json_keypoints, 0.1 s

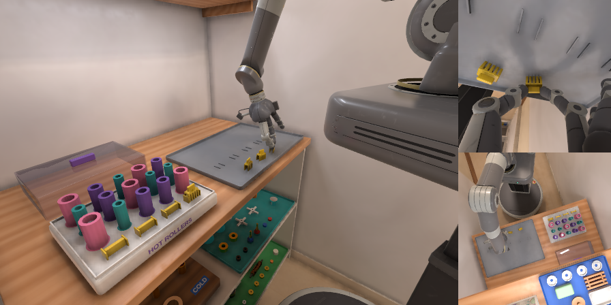R 539 -55 49, -22 -27 -94, 67 -74 5, 22, tips 0 -25 175, 30 123 158, 0 20 178, -30 123 159. Base. Camera -97 494 392, 79 -44 -43, -49 -87 -2
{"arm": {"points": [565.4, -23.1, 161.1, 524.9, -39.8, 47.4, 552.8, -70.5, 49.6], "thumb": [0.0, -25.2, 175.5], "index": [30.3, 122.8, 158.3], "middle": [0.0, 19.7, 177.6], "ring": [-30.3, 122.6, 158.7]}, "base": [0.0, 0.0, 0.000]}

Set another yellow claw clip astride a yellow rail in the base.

{"arm": {"points": [565.1, -23.2, 160.7, 529.8, -45.7, 47.5, 547.2, -64.9, 48.8], "thumb": [0.0, -21.5, 173.9], "index": [30.3, 114.8, 164.3], "middle": [0.0, 12.7, 175.9], "ring": [-30.3, 114.6, 164.7]}, "base": [0.2, 0.0, 0.000]}
